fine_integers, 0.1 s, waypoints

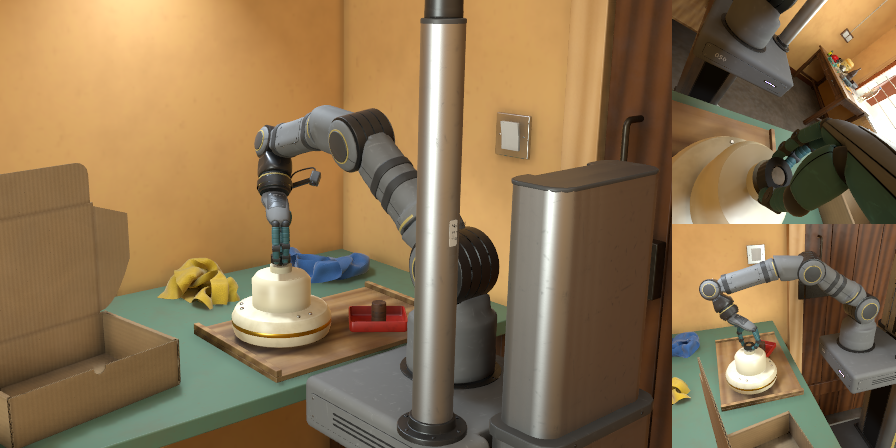R 483 6 162, 0 0 -100, -80 61 0, 28, tips 12 18 105, 20 58 105, 5 60 105. Base. Camera -790 904 617, 75 -61 -25, -63 -78 0
48303,637,16198,-13935,28119,9,2829,1247,1822,10457,2036,5850,10528,488,5974,10514,0,0,0

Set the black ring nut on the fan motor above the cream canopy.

48355,617,16088,-8724,30151,-8,1269,1440,3719,9957,1914,5070,10343,506,4998,10211,19,-3,0
